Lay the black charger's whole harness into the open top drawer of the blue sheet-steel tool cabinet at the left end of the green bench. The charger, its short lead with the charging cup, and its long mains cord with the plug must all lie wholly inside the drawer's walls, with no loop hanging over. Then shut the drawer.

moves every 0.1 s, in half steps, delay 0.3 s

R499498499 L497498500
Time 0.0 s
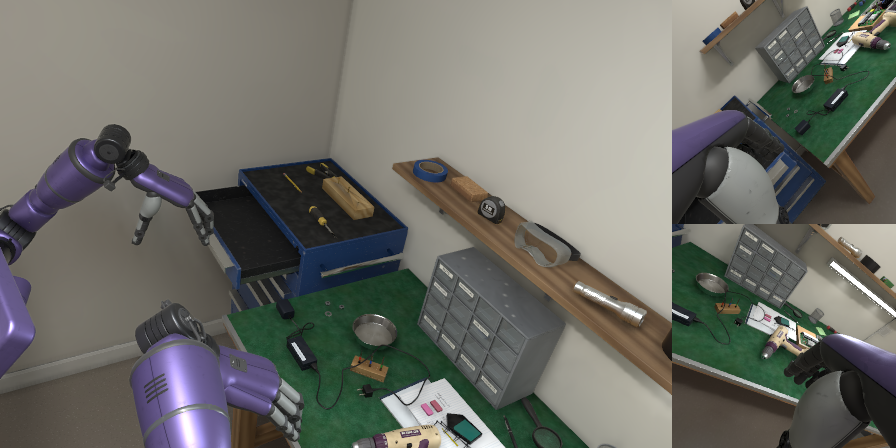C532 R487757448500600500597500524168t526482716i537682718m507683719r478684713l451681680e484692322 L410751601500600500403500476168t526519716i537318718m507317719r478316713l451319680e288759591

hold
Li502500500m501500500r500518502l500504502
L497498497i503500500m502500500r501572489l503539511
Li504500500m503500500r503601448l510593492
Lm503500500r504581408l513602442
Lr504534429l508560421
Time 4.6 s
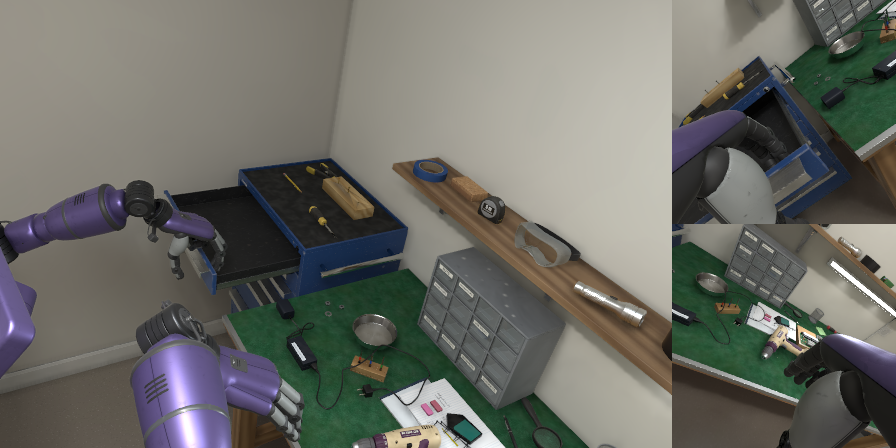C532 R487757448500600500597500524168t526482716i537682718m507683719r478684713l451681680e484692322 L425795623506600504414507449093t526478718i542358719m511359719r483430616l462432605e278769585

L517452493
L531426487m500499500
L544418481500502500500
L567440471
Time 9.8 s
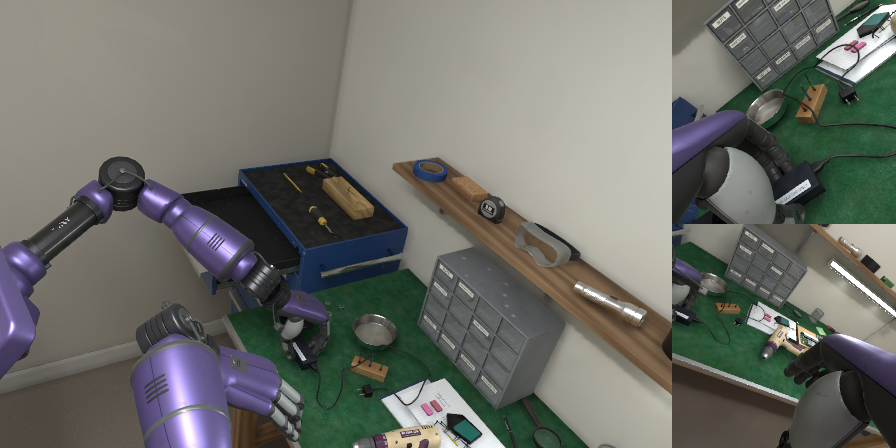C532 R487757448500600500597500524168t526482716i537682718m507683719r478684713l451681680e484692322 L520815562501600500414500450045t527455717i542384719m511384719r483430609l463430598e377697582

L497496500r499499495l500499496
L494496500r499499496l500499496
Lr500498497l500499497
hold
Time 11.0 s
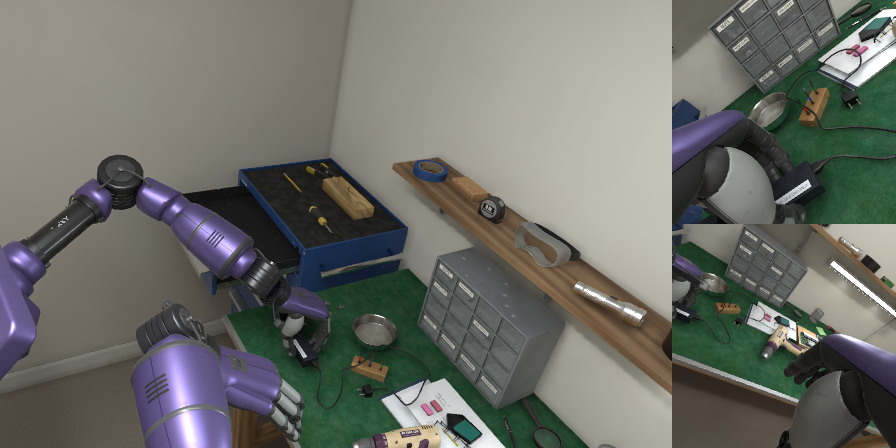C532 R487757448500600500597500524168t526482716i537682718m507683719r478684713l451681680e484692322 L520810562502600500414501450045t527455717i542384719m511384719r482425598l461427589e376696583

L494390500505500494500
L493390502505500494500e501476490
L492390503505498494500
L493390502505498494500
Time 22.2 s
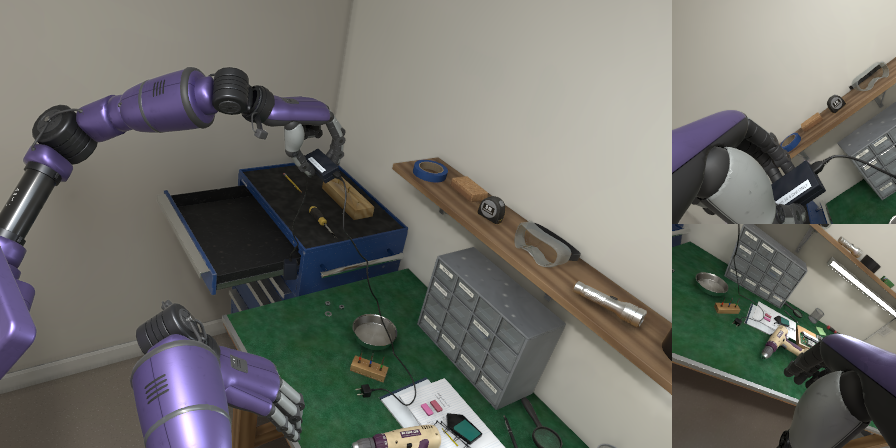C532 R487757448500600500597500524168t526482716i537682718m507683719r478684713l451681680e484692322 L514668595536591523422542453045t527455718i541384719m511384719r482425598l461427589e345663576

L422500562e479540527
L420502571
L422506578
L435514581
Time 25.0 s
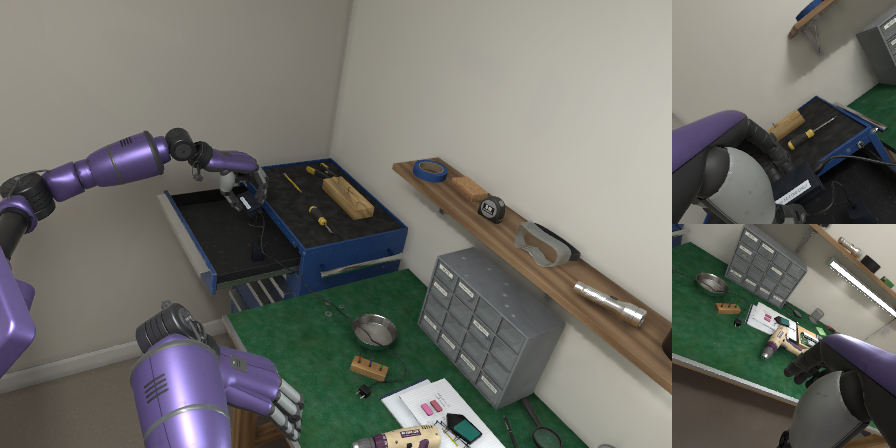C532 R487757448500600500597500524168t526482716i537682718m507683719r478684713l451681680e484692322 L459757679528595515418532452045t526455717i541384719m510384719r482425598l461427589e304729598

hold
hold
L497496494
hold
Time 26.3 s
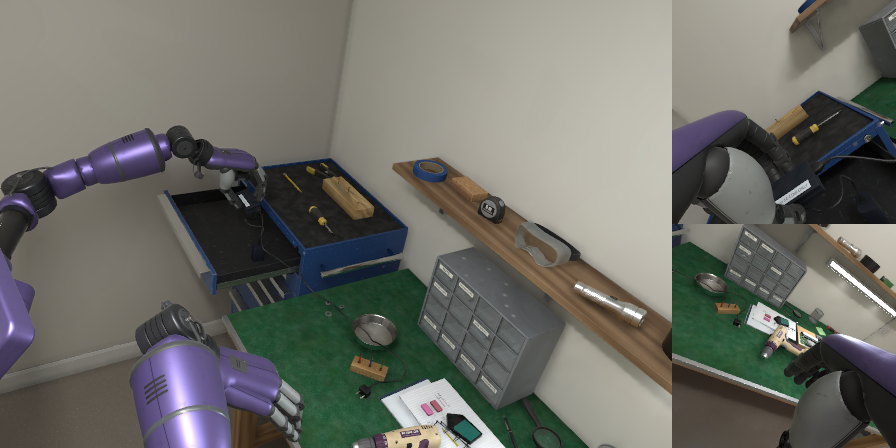C532 R487757448500600500597500524168t526482716i537682718m507683719r478684713l451681680e484692322 L456758687526596515417530452045t526455717i541384719m510384719r482425598l461427589e306725598

L432554554502504507500
L429562533500506506500
L426566514500506506500
L424566501502506504500
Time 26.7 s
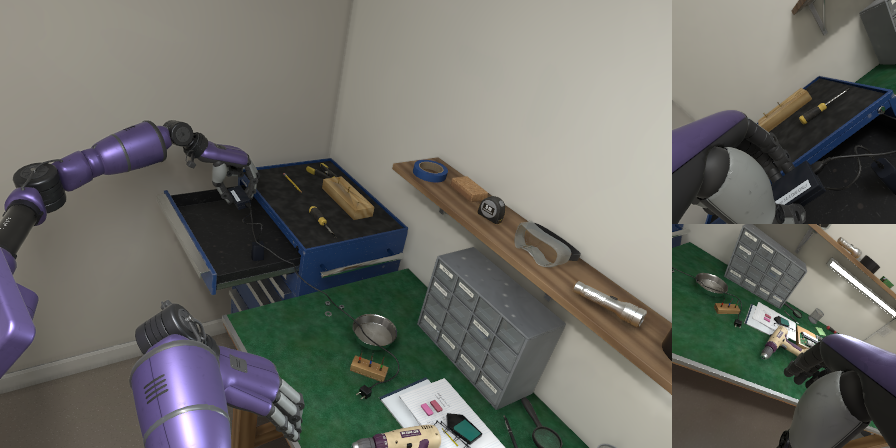C532 R487757448500600500597500524168t526482716i537682718m507683719r478684713l451681680e484692322 L445767704522597509414524455045t526455717i541384719m510384719r482425598l461427589e314719599

L429562492502508504500
L438558488497508506500
L452548481496508507500
L461542475496508510500
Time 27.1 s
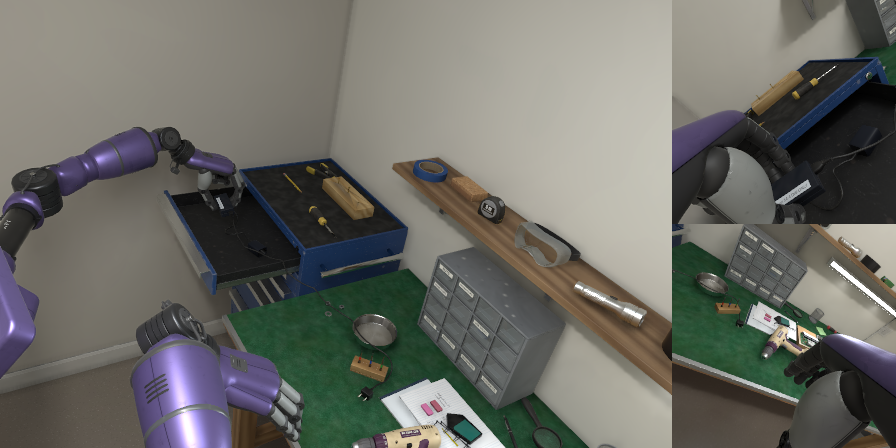C532 R487757448500600500597500524168t526482716i537682718m507683719r478684713l451681680e484692322 L432779708519598507411521460045t526455717i541384719m510384719r482425598l461427589e309726599

L470536470496506510500
L480534468495504509500
L488528478496502507500
L494522489497502506500
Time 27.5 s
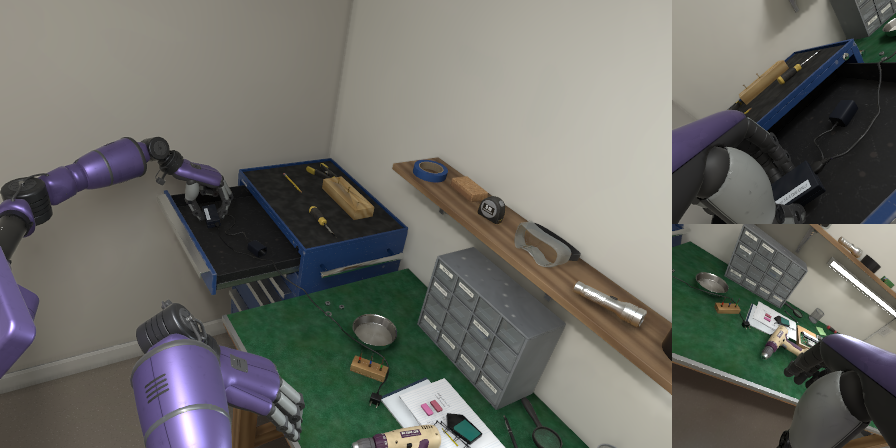C532 R487757448500600500597500524168t526482716i537682718m507683719r478684713l451681680e484692322 L420794706516599506408517466045t526455717i541384719m510384719r482425598l461427589e302733598

hold
L497498494
L497492494499500501500
L497494494
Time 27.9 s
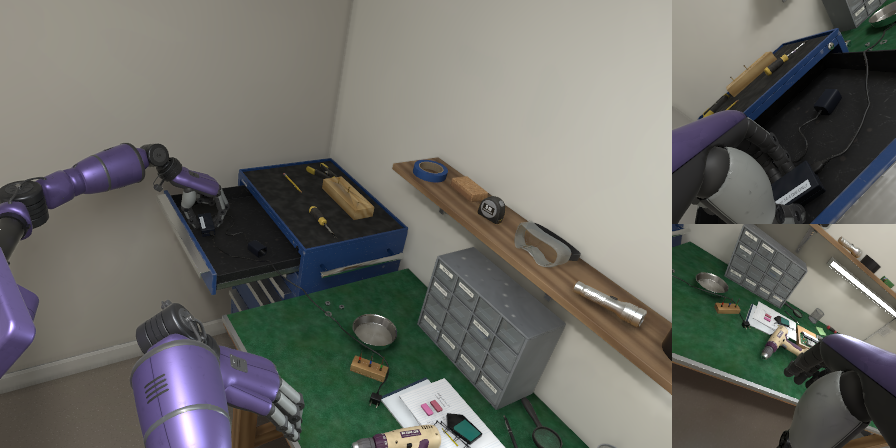C532 R487757448500600500597500524168t526482716i537682718m507683719r478684713l451681680e484692322 L417801702511599504406512467045t526455717i541384719m510384719r482425598l461427589e301735597

hold
L497496494500502500500
hold
hold
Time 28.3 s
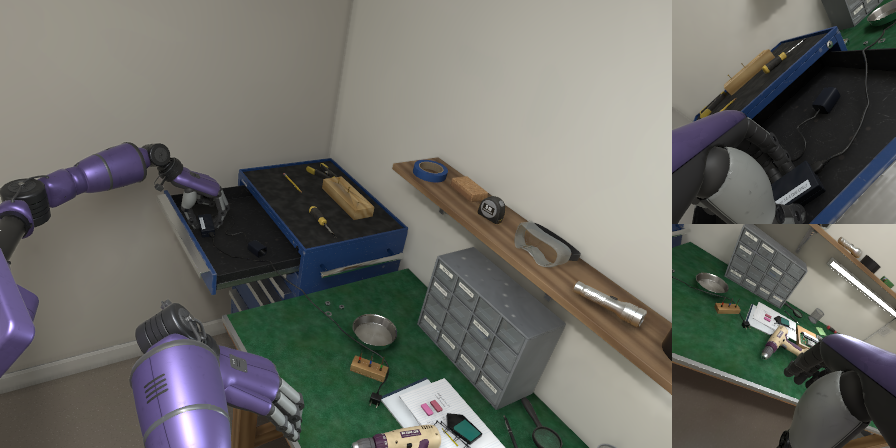C532 R487757448500600500597500524168t526482716i537682718m507683719r478684713l451681680e484692322 L417801702510599503406510467045t526455717i541384719m510384719r482425598l461427589e302734598

hold
hold
Lt500474494i499514496m500514495
hold
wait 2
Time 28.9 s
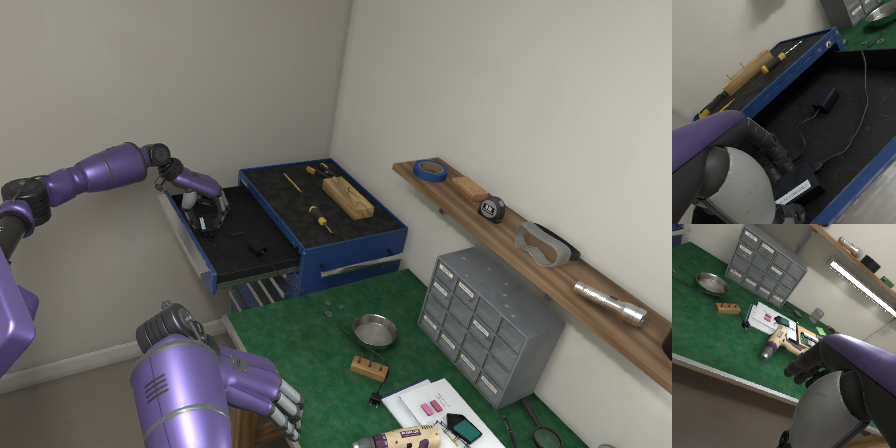C532 R487757448500600500597500524168t526482716i537682718m507683719r478684713l451681680e484692322 L417801702510599503406510468045t526455717i541384719m510384719r482425598l461427589e302733598

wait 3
Lt501473493
hold
hold
L494496495t501485497i499507498m500508497
Lt500499500i500501500m500501500
Lt500501500i500499500m500499500l500500501
Lt499502500i500497500m500497500l500500501
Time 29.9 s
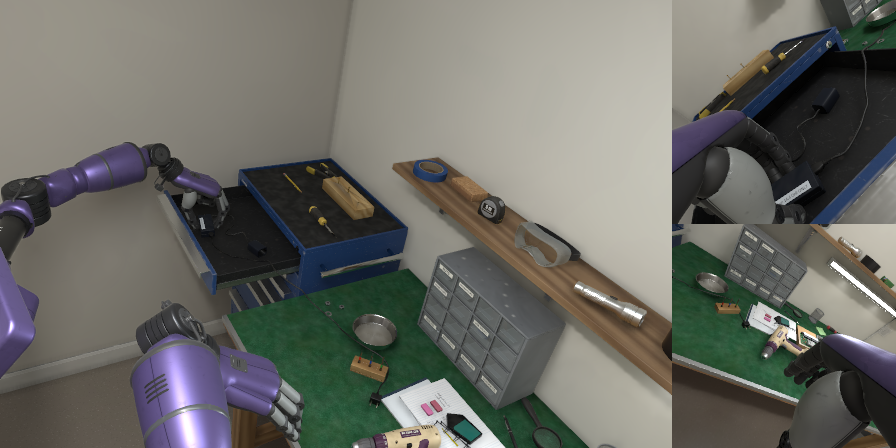C532 R487757448500600500597500524168t526482716i537682718m507683719r478684713l451681680e484692322 L417801702510599503406510468045t526456718i542385719m511384719r482425598l461427589e302733598

Lt500503500i500496500m500496500l501500500
Lt500506500i500493500m500492500r500501503l501501502
Lt500507500i499489500m500490500r500503507l501503506
Li499492500r500502506l502504509
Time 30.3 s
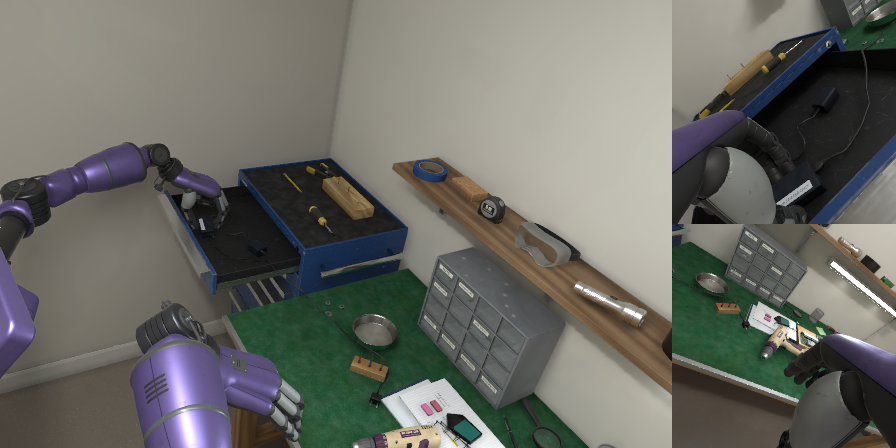C532 R487757448500600500597500524168t526482716i537682718m507683719r478684713l451681680e484692322 L417801702510599503406511468050t526458718i542382719m511382720r482425598l460427589e302734598

Lt500502500r500502510l501501504
Lr500502508l502503505
Lr500502508l502502505
Lr500500504
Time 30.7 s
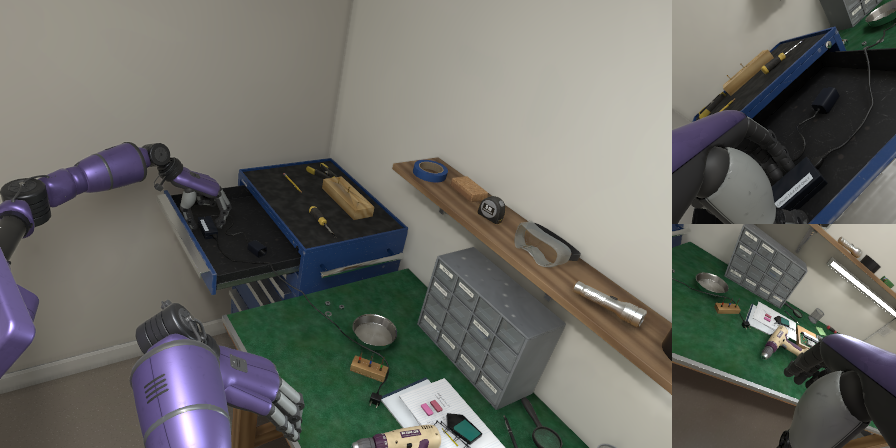C532 R487757448500600500597500524168t526482716i537682718m507683719r478684713l451681680e484692322 L417801702510599503406510468066t526465718i542372719m511373720r482427603l461429594e302733598

L497496494r500500503l501500503
Li500501500l500499502
L495496493l500499502
hold
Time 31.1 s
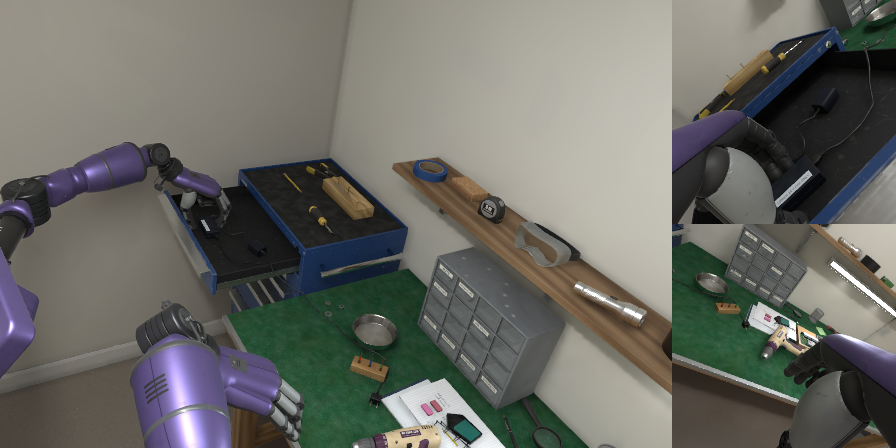C532 R487757448500600500597500524168t526482716i537682718m507683719r478684713l451681680e484692322 L417801702510599503406510468069t526466718i541370719m511371720r483430614l463433602e302733598

L495496493
L497496492499502499500
hold
hold
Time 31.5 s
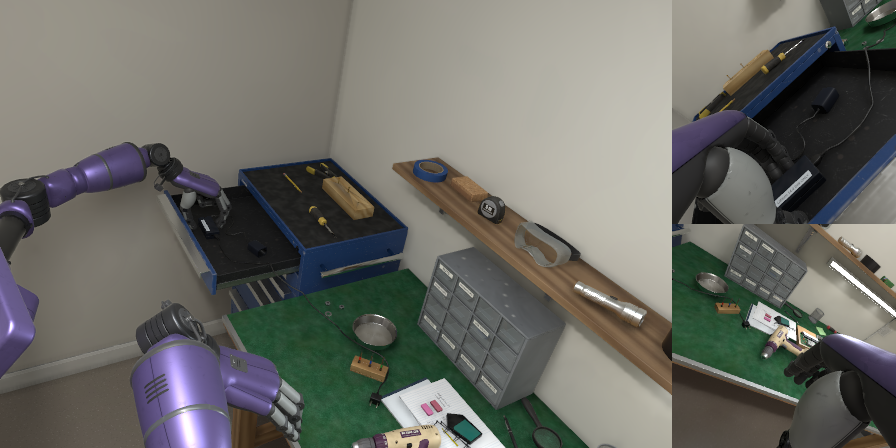C532 R487757448500600500597500524168t526482716i537682718m507683719r478684713l451681680e484692322 L417801702510599503406510468069t526466718i541371719m511371720r483430615l463432604e302734598

hold
L494496495e526476504
Le526476504
Le526478504
Le526480504
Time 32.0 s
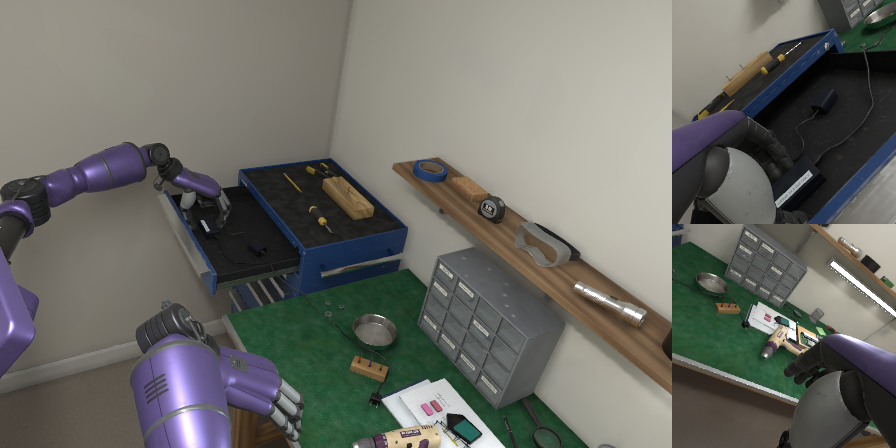C532 R487757448500600500597500524168t526482716i537682718m507683719r478684713l451681680e484692322 L417801701510599503406511468069t526466718i541371719m511371720r483430615l463432604e302734598

L495496493
Le527476503
Le529474504
L494496495499500501500e530472506
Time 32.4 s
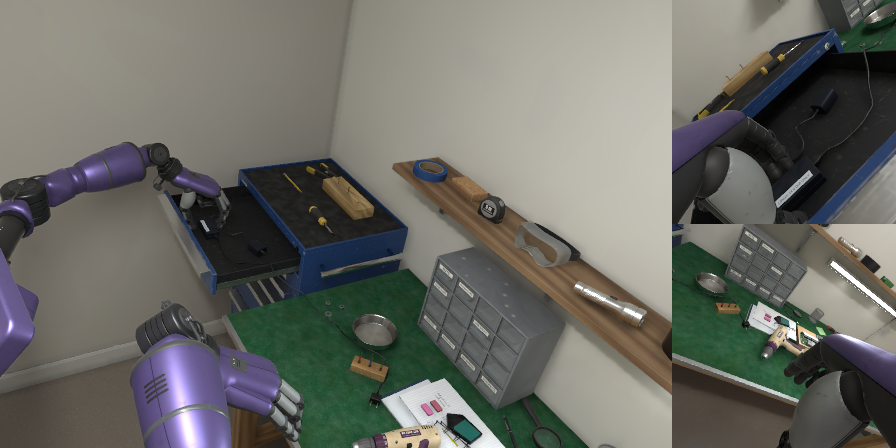C532 R487757448500600500597500524168t526482716i537682718m507683719r478684713l451681680e484692322 L417801701510599503406511468069t526466718i541371720m511371720r483430615l463432604e302733598

Li501501500e531472504
L495490493e526476504
L497474492501500496500e514490502
L498454490504500493500e504500501
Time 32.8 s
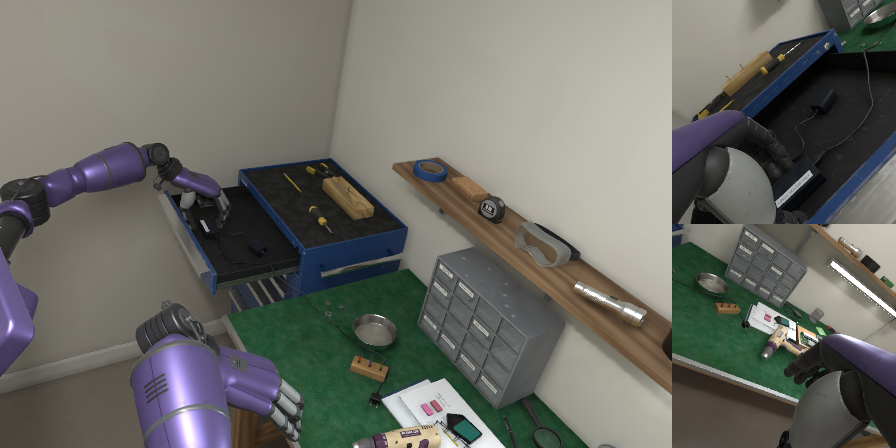C532 R487757448500600500597500524168t526482716i537682718m507683719r478684713l451681680e484692322 L416801701510599502406510468069t526466718i541371720m511371720r483430615l463432604e302733598

L501442487504502490500i499500500
Re506512500 L505434486504502487500e510542501
L503430484504500487500
L514430472505500480500
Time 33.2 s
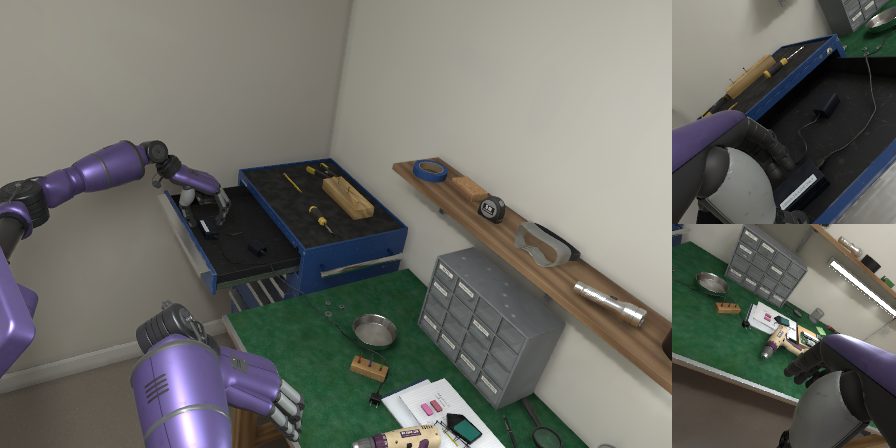C532 R487757448500600500597500524168t526482716i537682718m507683719r478684713l451681680e484692322 L417798701511599503406512468068t526466718i542371720m511371720r483430615l463432604e300736597

L533428449509502473500
L553426424510504466500
L573434396512506463500
L587448377512510463500
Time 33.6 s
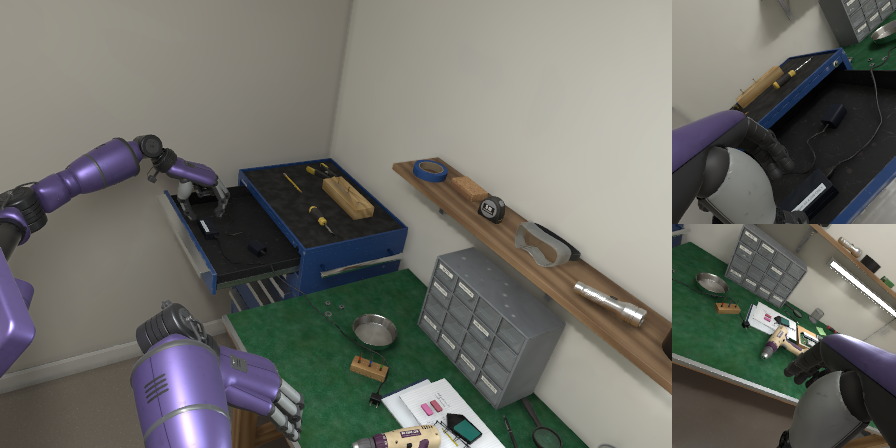C532 R487757448500600500597500524168t526482716i537682718m507683719r478684713l451681680e484692322 L416789701517598506407518468068t526466718i541371720m511371720r483430615l463432604e297742596

L590464371510512468500
L578482384505512477500
L570494399500514482500
L567498405498514482500
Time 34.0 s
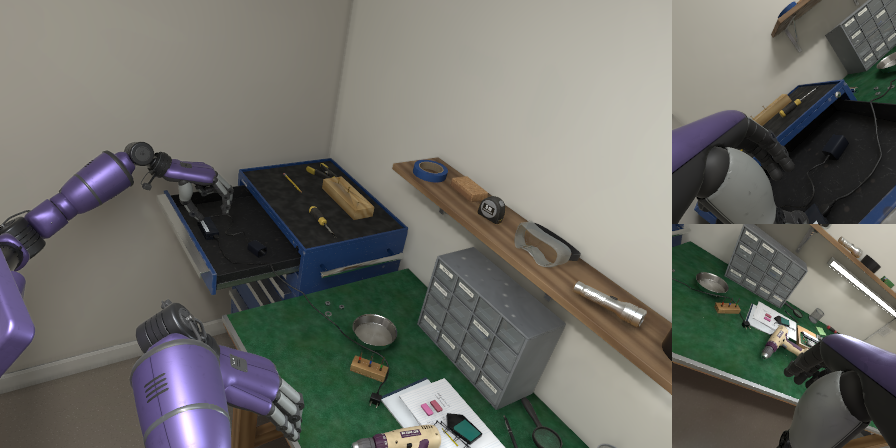C532 R487757448500600500597500524168t526482716i537682718m507683719r478684713l451681680e484692322 L424780691533594511411535470068t526466718i541371720m511371720r483430615l463432604e294769590

L567498405498512485500
L567494405498512487500
L567496405498512490500
L569498406498512493500
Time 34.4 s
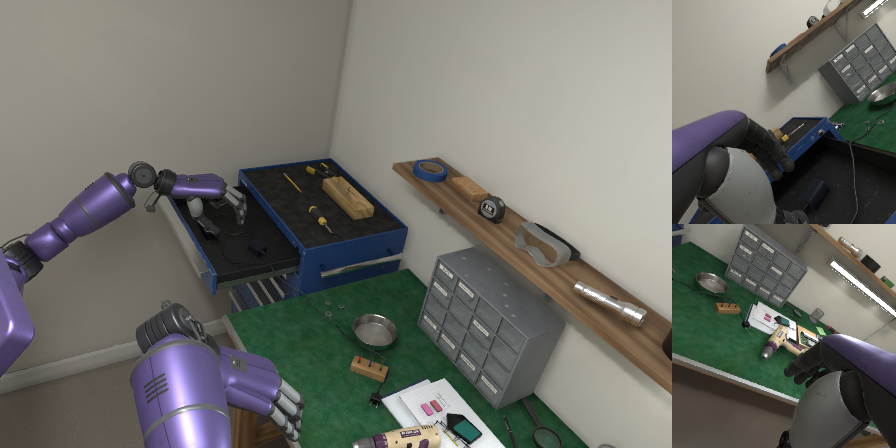C532 R487757448500600500597500524168t526482716i537682718m507683719r478684713l451681680e484692322 L442776668547587515416550478068t526466718i541371720m511371720r483430615l463432604e294784585

L570500407497512497500e526476518
L572498409499512499500e528462525
L571498410499510499500e532458527
L571498410499510499500
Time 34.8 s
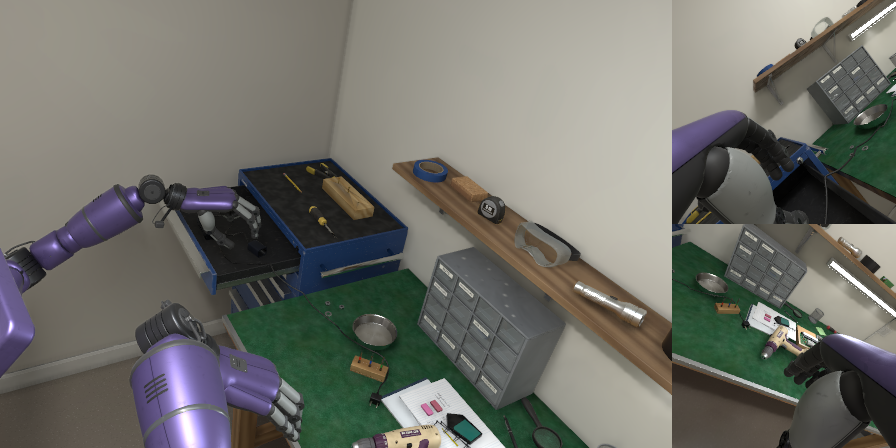C532 R487757448500600500597500524168t526482716i537682718m507683719r478684713l451681680e484692322 L459775646554584512418555484068t526466718i541371720m511371720r483430615l463432604e296787584

L569496414499510499500
L564496420499510499500
L554496428498508496500
L542496441498508496500
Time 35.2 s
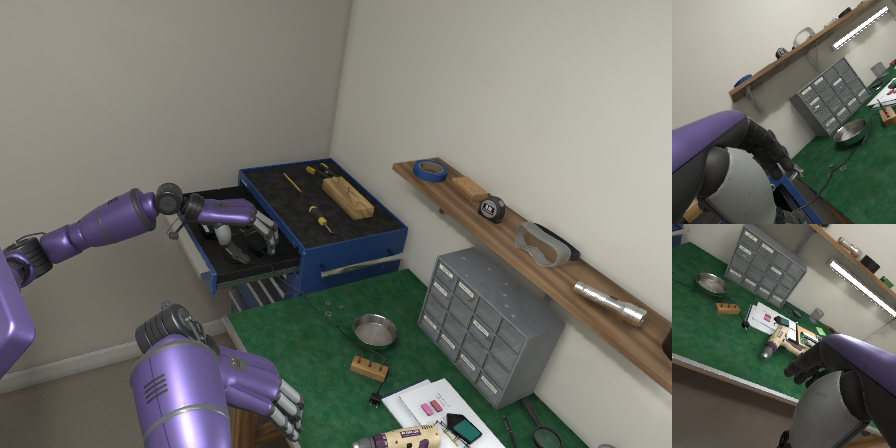C532 R487757448500600500597500524168t526482716i537682718m507683719r478684713l451681680e484692322 L475775627552585507415552489068t526466718i541371720m511371720r483430615l463432604e301778589

L537498450498506496500
L537498453498506496500
L540498450498506496500e576550491
L545498447500506497500e598582478
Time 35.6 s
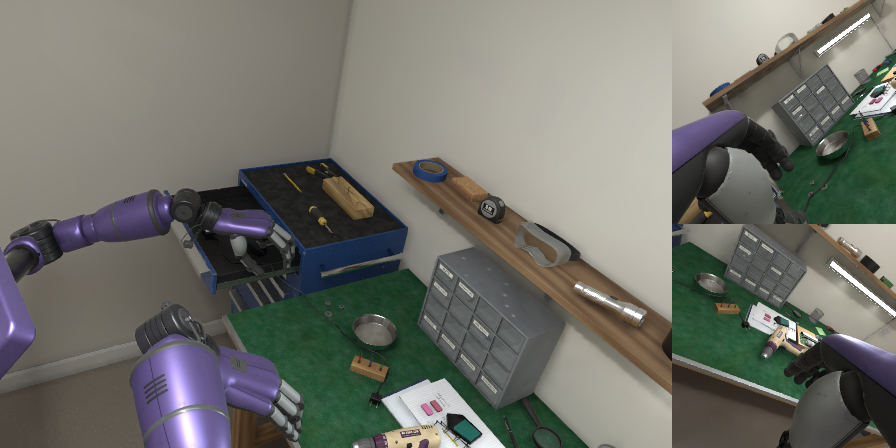C532 R487757448500600500597500524168t526482716i537682718m507683719r478684713l451681680e484692322 L489775612549587504413549494068t526466718i541371720m511371720r483430615l463432604e308766594

L548498444499506499500e615594469
L555498436500506500500e619578467
L563498427499508501500e619552470
L568496422500508503500
